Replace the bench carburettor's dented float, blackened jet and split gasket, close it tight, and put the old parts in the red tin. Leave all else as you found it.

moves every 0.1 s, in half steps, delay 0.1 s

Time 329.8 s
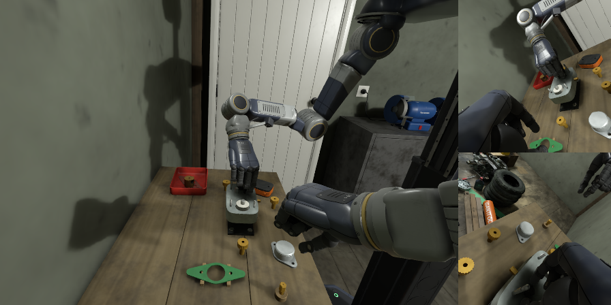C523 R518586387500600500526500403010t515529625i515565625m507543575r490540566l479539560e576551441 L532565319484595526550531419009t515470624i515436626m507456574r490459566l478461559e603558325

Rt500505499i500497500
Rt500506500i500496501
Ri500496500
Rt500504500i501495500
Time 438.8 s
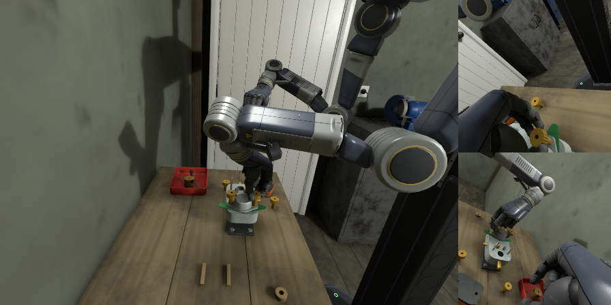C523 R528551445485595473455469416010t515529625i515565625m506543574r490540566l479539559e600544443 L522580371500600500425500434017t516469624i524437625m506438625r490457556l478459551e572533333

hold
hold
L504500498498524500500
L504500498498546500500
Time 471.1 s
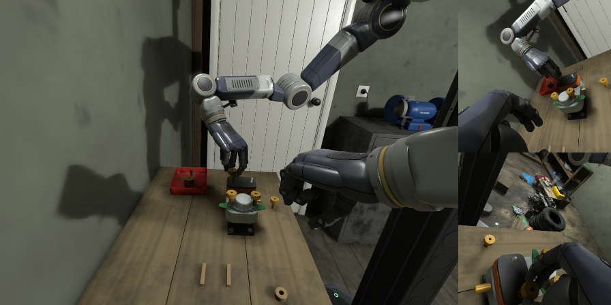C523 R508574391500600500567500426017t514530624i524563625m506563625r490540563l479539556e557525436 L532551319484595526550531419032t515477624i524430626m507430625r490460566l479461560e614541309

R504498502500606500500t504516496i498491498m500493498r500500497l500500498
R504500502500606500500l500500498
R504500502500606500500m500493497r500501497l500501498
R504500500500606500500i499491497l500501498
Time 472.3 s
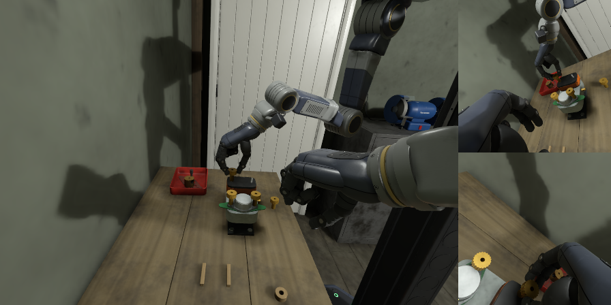C523 R508574392500600500400500505017t515531624i524564626m506562625r490542556l478541551e599544431 L532551319484595526550531419032t515477624i524430626m507430625r490460566l479461560e614541309

R502498496500606500500
R500498498502606500500
R500498498502608498500
R500498498502592498500t503510498i499495499m500497499
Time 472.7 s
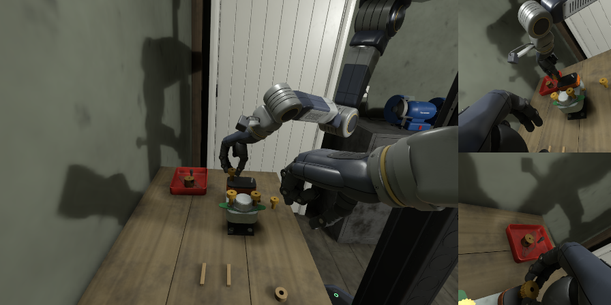C523 R508574391500600499434500575017t514530624i524563625m506562624r490542556l478541551e588540419 L532551319484595526550531419032t515477624i524430626m507430625r490460566l479461560e614541309

R502498498502552500500t501502500i500499500m500499500
Rt501499500i500502500m500501500
R502498500500502498500t501498500i500503500m500502500
Rt501497500i500504500m500504500
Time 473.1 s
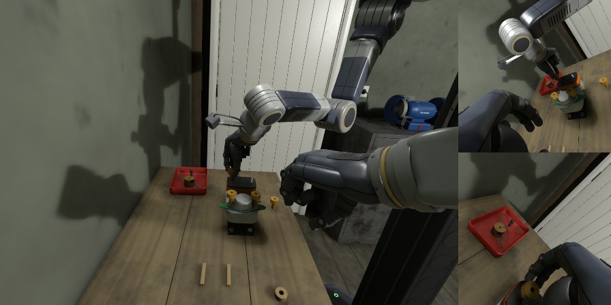C523 R508574391499600501472499596019t514529624i524564626m506563625r490542556l478541551e580534410 L532551319484595526550531419032t515477624i524430626m507430625r490460566l479461560e614541309

Rt500497500
Rt500498500i500503500r500500501
Rm500502500r500498503l500499504
R502500502500484500500r500498506l500499503
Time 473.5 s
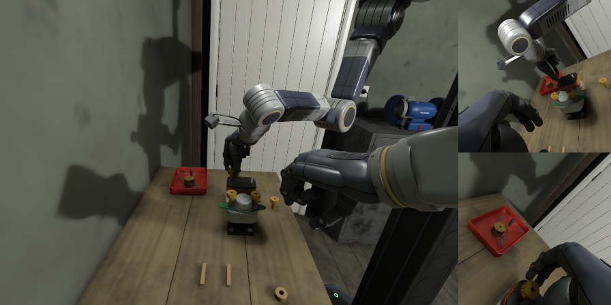C523 R508574391500600500472500596026t514526624i524568626m506567625r490542556l478541551e580534409 L532551319484595526550531419032t515477624i524430626m507430625r490460566l479461560e614541309

R502500504498442500500r500499504l501497504
R502500504498408500500t501499500m500501500r500500503l501499504
R504498504500394500500r500500502l500499504
R504498504500392502500r500500502
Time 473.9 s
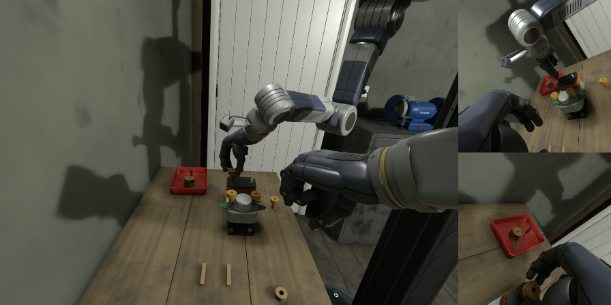C523 R508574391501600500438501578028t515526624i524569626m506568625r490541562l479539556e586539417 L532551319484595526550531419032t515477624i524430626m507430625r490460566l479461560e614541309

R504498502500394502500r500500502l500500502
R502498502500396500500r500500502
R500500502500398500500r500500502
R500500502500402502500r500500502e510502529
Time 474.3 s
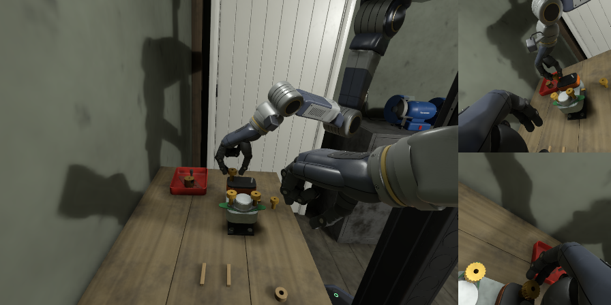C523 R508574391501600500400501509029t515525624i524569626m506569625r490540564l478539559e598544430 L532551319484595526550531419032t515477624i524430626m507430625r490460566l479461560e614541309

R500498502500404502500e488498529
R500500504500402500500e466496527
R500500504500398498500
R500500504500394498500
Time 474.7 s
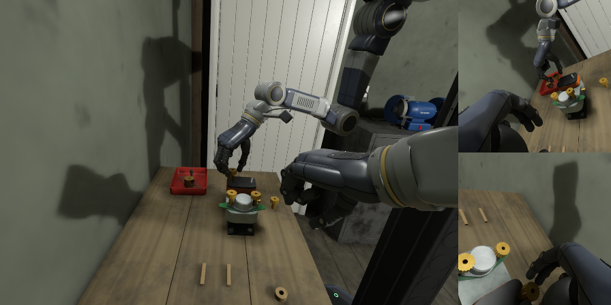C523 R508574391500600501420500440029t515525624i524569626m506569625r490540566l479539559e597544436 L532551319484595526550531419032t515477624i524430626m507430625r490460566l479461560e614541309

R500500502498392498500
R502500502500392500500
R502498502500392500500
R500498502500392498500
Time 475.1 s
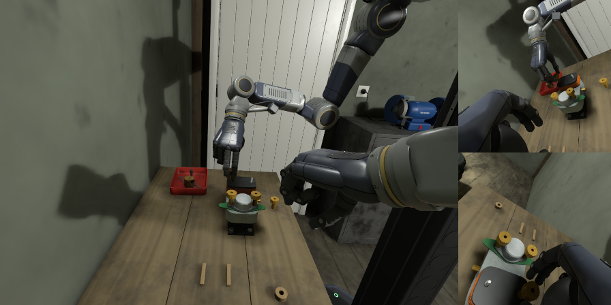C523 R508574391499600501488500401029t515525624i524569626m506569625r490540566l479539559e580539438 L532551319484595526550531419032t515477624i524430626m507430625r490460566l479461560e614541309

R500498502500392498500
R502498502500394500500
R502498500500394500500
R502498500500396500500t500503500i499495500m500497500
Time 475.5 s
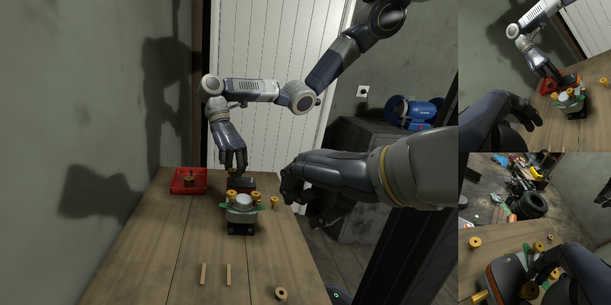C523 R508574391500600500563500423029t515525624i524569626m506569625r490540566l479539559e558526437 L532551319484595526550531419032t515477624i524430626m507430625r490460566l479461560e615541309

R502496502500414500500t500504500i499494500m500495500
R504498502500436500500t500504500i500494499
R504498502500462500500t500504500i500498499m500495500
Rt500501500m500496500
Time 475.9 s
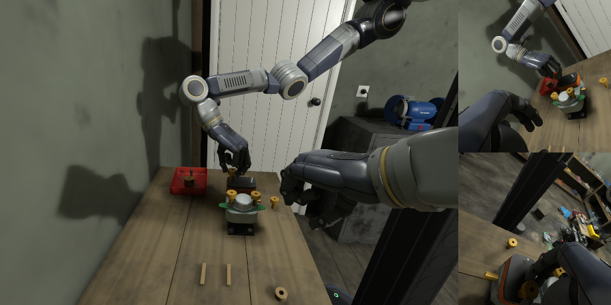C523 R508574391500600500597500477021t515528624i524565626m506565625r490540566l479539559e547513427 L532551319484595526550531419032t515477624i524430626m507430625r490460566l479461560e615541310

R502500504500516500500t500504499i499496499m500499499r500500499
R502500502500544500500t500508498i499494499m500498498r500500497l500500498
R502500502500574500500t501511497i499493499m500496498l501500497e530544550
R502500504498596502500r500500497
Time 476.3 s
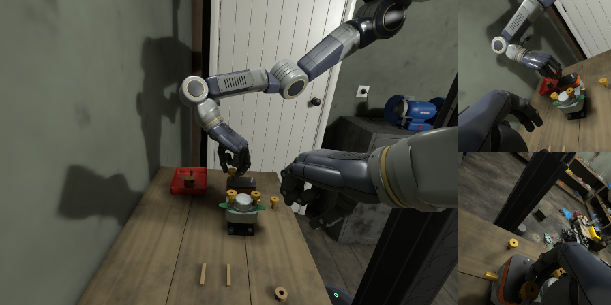C523 R508574391500600501595500468019t515529624i524563625m506563625r490540565l478539559e548514429 L532551319484595526550531419032t515477624i524430626m507430625r490460566l479461560e615541310

R502500504498604502500t502512497i499493498m500495498r500500497l501501497
R504500502500606500500t502513497i499492498m500494498r500500497
R504500502500608500500t503515495i499491497m500493497r500500497l500500498
R504500502500608500500t503516495i498491497r500500497l500500498
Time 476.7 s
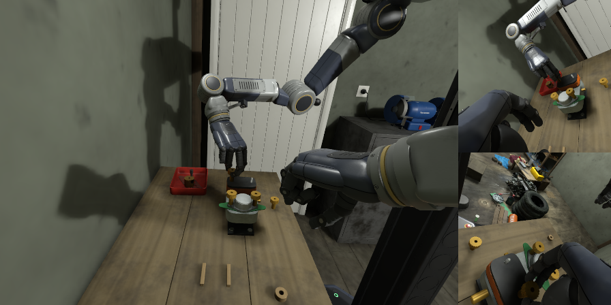C523 R508574391500600500547500412017t514530624i524563625m506563625r490540561l479540555e562529439 L532551319484595526550531419032t515477624i524430626m507430625r490460566l479461560e615542309

R504500502500608500500l500500498
R504500502500606500500r500501497l500501498
R504498502500606500500
R504498502500606500500
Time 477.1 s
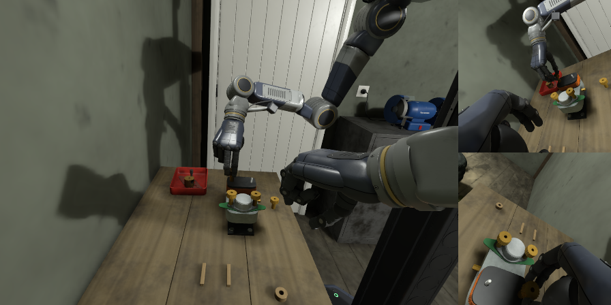C523 R508574391500600500469500405017t514530624i524563625m506563625r490540558l479540553e584541439 L532551319484595526550531419032t515477624i524430626m507430625r490460566l479461560e614542309

R504500500500604502500t504515495r499501499l500501499
R504498500500600502500e547506480
R504498500500596502500e526502474
R502500498502596500500r500502499e505498467
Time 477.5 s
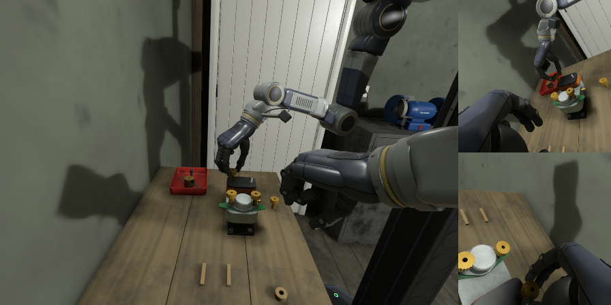C523 R508574392500600499411500455017t515531624i524563625m506563625r490542557l478541551e599544436 L532551319484595526550531419032t515477624i524430626m507430625r490460566l479461560e614542309

R502498498502598500500
R502498498502604500500
R502500498500606500500e447486444
R502498498500608500500
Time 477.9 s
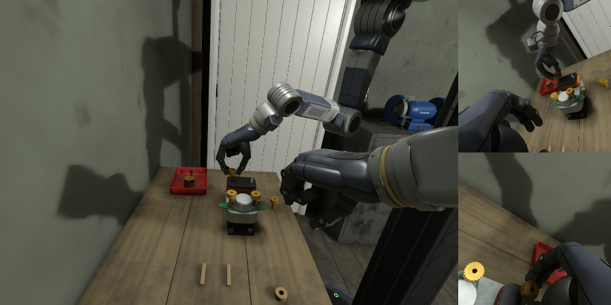C523 R508574391500600500404500528017t516530624i524563625m506562624r490543556l478541551e596543429 L532551319484595526550531419032t515477624i524430626m507430625r490460566l479461560e614541309

R502498498500608500500
R500498498502608500500
R502498498502584498500t501508498i499495499m500497499
R502498500500542498500t501500500i500501500m500499500
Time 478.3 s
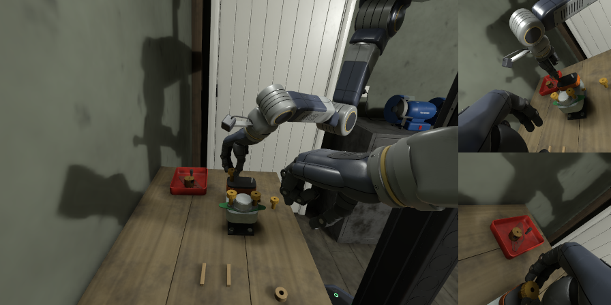C523 R508574391499600500454500589017t515530624i524562625m506562624r490543556l478541551e583537414 L532551319484595526550531419032t515477624i524430626m507430625r490460566l479461560e614541309

R502498500t501498500i500502500m500501500
R502498500500502500500t501497500i500503500m500502500
Rt501497500i500503500m500503500
hold
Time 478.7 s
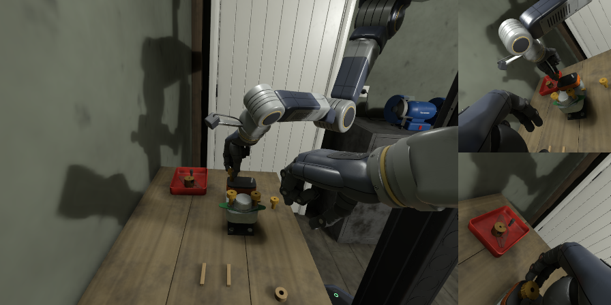C523 R508574391500600500472499596022t515528624i524565625m506564625r490543556l478541551e580534410 L532551319484595526550531419032t515477624i524430626m507430625r490460566l479461560e614541310

Rt500499500
R502500502500476498500
R502500504498432498500
R504500504498404500500m500500499
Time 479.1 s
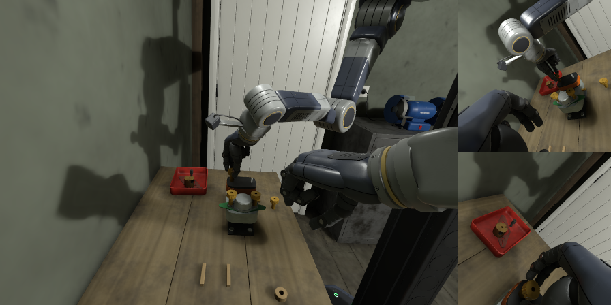C523 R508574391500600501465499594026t516526624i524567626m506567625r490543556l478541551e581535411 L532551319484595526550531419032t515477624i524430626m507430625r490460566l479461560e614541309

R504498504500394502500
R504498504500392500500i500501500m500501500r500499502l500499502
R502500502500394500500r500500504l500499504
R500500502500396502500t499499501i500501500m500502501r500499504l500499503
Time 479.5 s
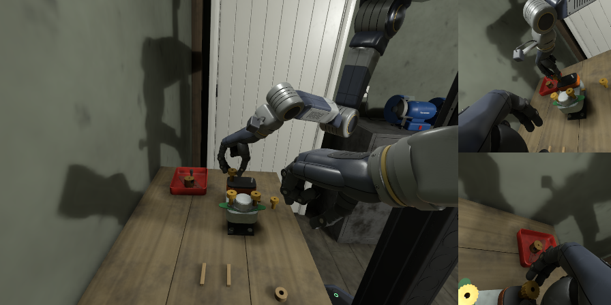C523 R508574391501600500410501543026t516526624i524567626m506567624r490543556l478541551e594542426 L532551319484595526550531419032t515477624i524430626m507430625r490460566l479461560e614541310

R500498502500400502500i500501500r500496504l501498503
R502498504500402500500r500497504l501498503e506502528
R502500504500402500500r500498504l501499503e482498530
R500500504500402500500r500500502e460494529
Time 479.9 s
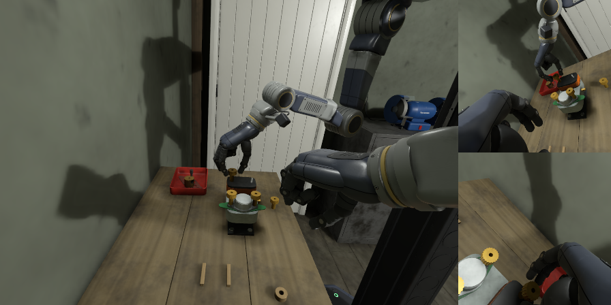C523 R508574391501600500405501469028t515525625i524569626m506569625r490540562l479539556e600544433 L532551319484595526550531419032t515477624i524430626m507430625r490460566l479461560e614541309

R500500504500398500500r500500502l500500502
R500500504500394500500r500500502
R500500502500392498500
R500500502500392498500r500501501
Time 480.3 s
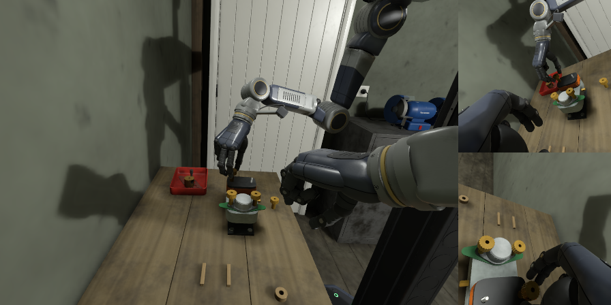C523 R508574391499600501453500412029t515525625i524569626m506569625r490540565l479539559e589542438 L532551319484595526550531419032t515477624i524430626m507430625r490460566l479461560e614541309

R502500502500392498500l500501501
R502498502500392500500
R502498502500392500500
R502498502500394500500
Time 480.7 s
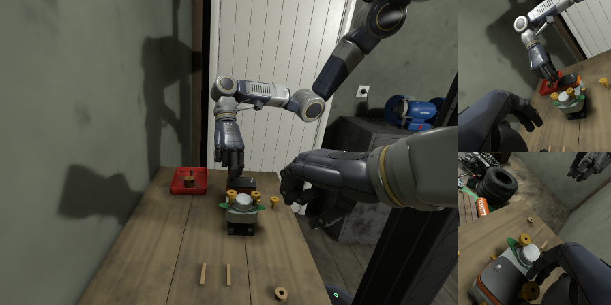C523 R508575391500600500532500405029t515525625i524569626m506569625r490540566l478539560e567532440 L532551319484595526550531419032t515477624i524430626m507430625r490460566l479461560e615541310

R500498500500394500500
R500498500500398500500t500507500i500494500m500495500
R502496500500418498500
R504498502500442500500i500494500m500495500
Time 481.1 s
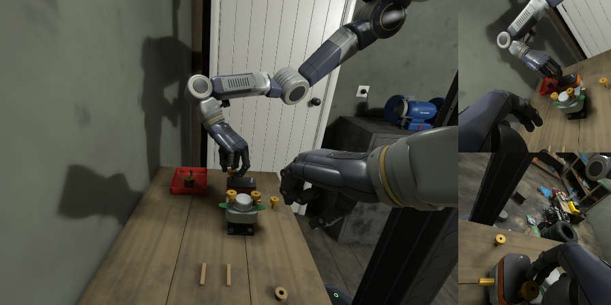C523 R507575391500600500590500456027t515526625i524568626m506568625r490540566l478539560e549517432 L532551319484595526550531419032t515477624i524430626m507430625r490460566l479461560e615541310

R504498504500466500500t500502499i500498499
R502500504500492500500t501510497i499494498m500497499r500500499l501500499
R502500502500522500500t502519494i498491497m500493497r500500497l501500497
R504500502500550500500t502524491i498488496m499490495
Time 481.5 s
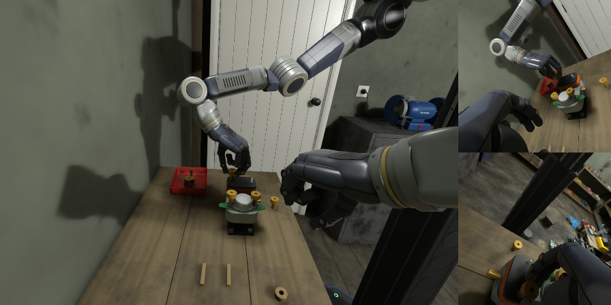C523 R508574391500600500598500483019t515530625i524564625m506564625r490540566l478539560e546511426 L532551319484595526550531419032t515477624i524430626m507430625r490460566l479461560e615541310

R504498502500578502500r500500497
R504498502500596502500r500500497l501500498
R504498502498602500500l501500498e570570548
R504498502498604500500r500500497l500500498
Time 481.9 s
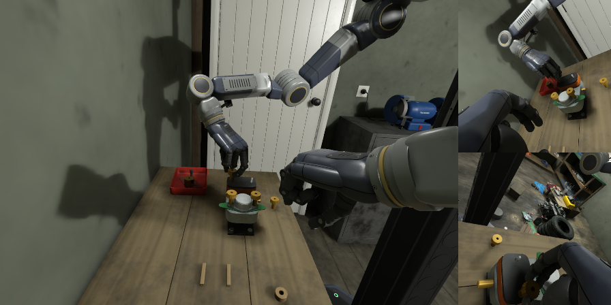C523 R507575391500600501576501435016t514531624i524563625m505563624r490540562l479539557e554522435 L532551319484595526550531419032t515477624i524430626m507430625r490460566l479461560e615541310

R504498500500604500500r500500497l500500498
R504498500500604500500
R504498500500604500500t504522492r500501497l500501498
R504498500500604502500
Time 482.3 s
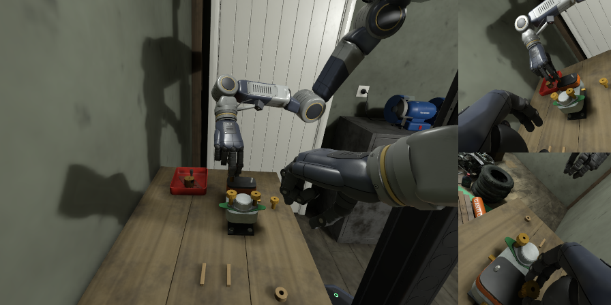C523 R508575392500600500508500400016t514531624i524563625m505563624r490540559l479540554e573536440 L532551319484595526550531419032t515477624i524430626m507430625r490460566l479461560e615541309

R504498500500602502500
R502498500500602500500r499501499l500501498
R502498498500602500500
R502498498502600502500
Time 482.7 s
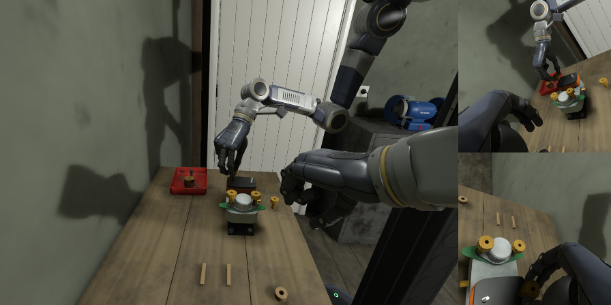C523 R508575392501600500435500424016t514532624i524563625m505563625r490541557l479541552e593543438 L532551319484595526550531419032t515477624i524430626m507430625r490460566l479461560e614541309

R502498498502598502500r500502499e526504478
R502498498500598502500e507500467
R502498498500600500500
R500498500500602500500
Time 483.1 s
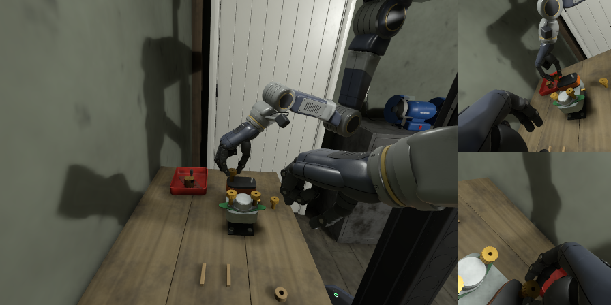C523 R508575391500600500401500488016t512532624i524563625m505564625r490543556l478541551e600544433 L532551319484595526550531419032t515477624i524430626m507430625r490460566l479461560e614541309

R500498500500604500500t508521493i497489497m500489496
R500498500500604500500t511521493
R500496500502588500500
R500496498502566500500t514522493i497488496
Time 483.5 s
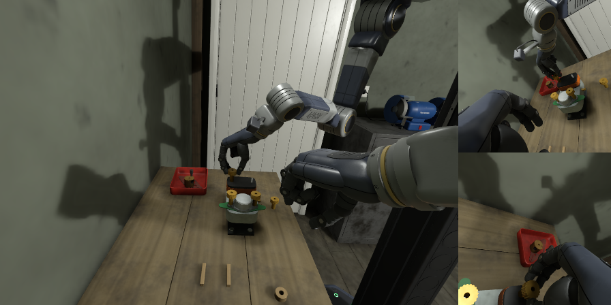C523 R508575391500600499420500560014t508533623i524563625m505562624r490543556l478541551e589541425 L532551319484595526550531419032t515477624i524430626m507430625r490460566l479461560e614541309

R500496496500536500500t515522493i497487496m500494498
hold
R500498498498502500500
Rt516520493i498486495m500493496
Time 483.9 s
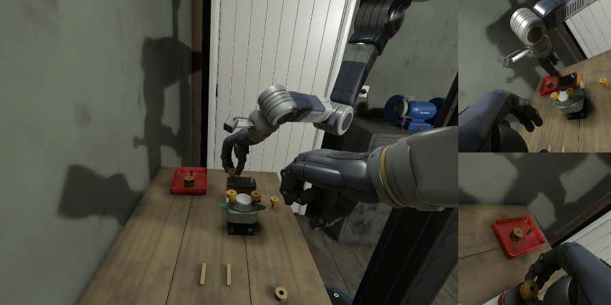C523 R508575391500600501443499582014t508534623i524564626m505561625r490543556l478541551e584539419 L532551319484595526550531419032t515477624i524430626m507430625r490460566l479461560e614541309

Rt516519493i498487495
R498498498t513515496i498490497m500495498
R498498498500496500500t504506499i498496499m500498500
R498498498500494500500t499500500i499501500m500501501
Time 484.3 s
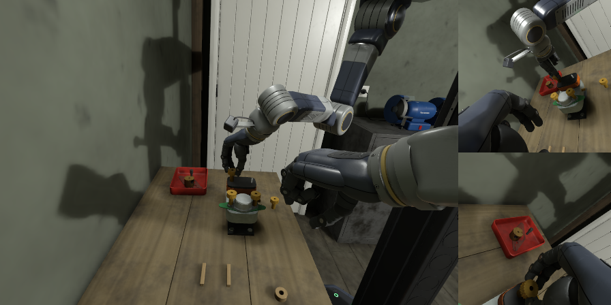C523 R509575391500600500443500582014t510533624i524564626m505561624r490543556l478541551e584539419 L532551319484595526550531419032t515477624i524430626m507430625r490460566l479461560e614541309

R498498498500494500500t499499500i500502500m500502500
Rt500497500i500503500m500503500
Rt501496500i500504500m500504500
Rt504492500i500505500m500508500r500499502l501498502
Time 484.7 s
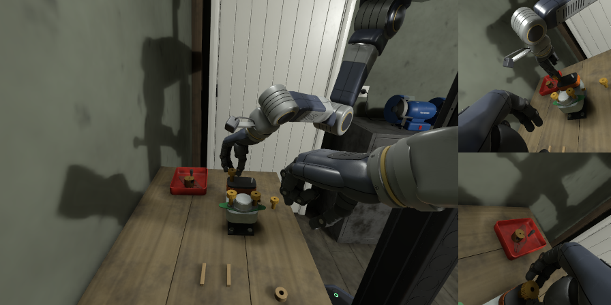C523 R508574391499600501440499580020t508530624i524567626m505565625r490543556l478541551e584539419 L532551319484595526550531419032t515477624i524430626m507430625r490460566l479461560e614541309

Rt505493500m501507500r500498506l500498505
Rt505496500m501503500r500498504
R502498502i500500499r500498506
R502480502t502500500r500499505l501500502
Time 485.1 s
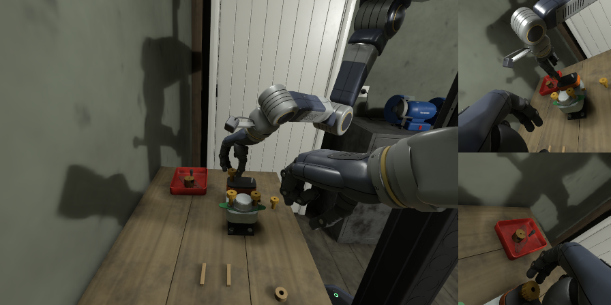C523 R508574391500600501440499580032t513523624i524571626m506571625r490541560l478539555e584539419 L532551319484595526550531419032t515477624i524430626m507430625r490460566l479461560e614541309

R502458502498498500500t501501501i500498500m500498501r500499505l501500504
R508456503500486500500t501505500i499497500m500499500
R518468505500468500500t501501500i500499500m500499500
R531488506500442498500
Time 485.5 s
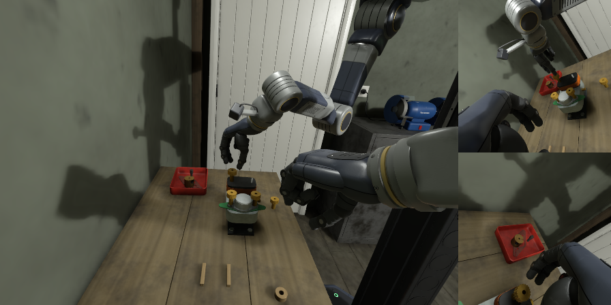C523 R509567391500600500434500575028t515526624i524569625m506569625r490540566l479539559e584539419 L532551319484595526550531419032t515477624i524430626m507430625r490460566l479461560e614541309

R539504507500418500500
R545510506500406500500
R547510506500404500500
R545512504500402500500
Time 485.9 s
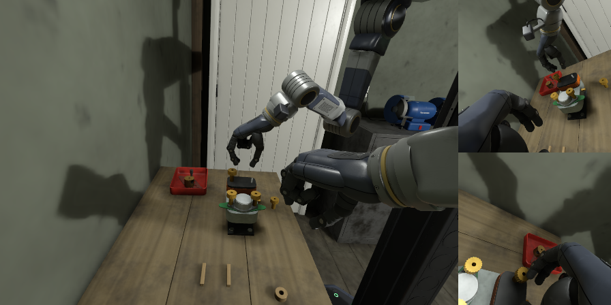C523 R517568392501600500403501523029t515524624i524569625m506569625r490540566l479539559e598544431 L532551319484595526550531419032t515477624i524430626m507430625r490460566l479461560e614541309

R545512504500402500500
R545512506500404502500
R545512506500404502500
R545512504500402500500
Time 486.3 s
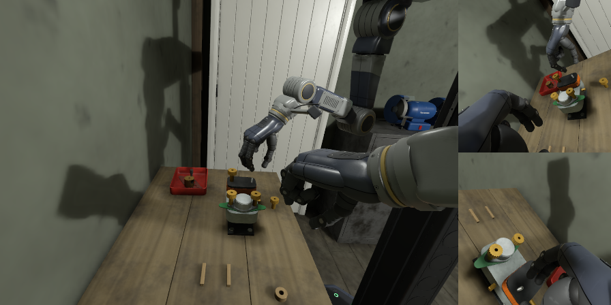C523 R527570393500600500412500452029t515524624i524569625m506569625r490540566l479539559e614544438 L532551319484595526550531419032t515477624i524430626m507430625r490460566l479461560e614541309

R545512504500402500500
R543514505500402500500
R545520504500402498500
R542532503500408498500
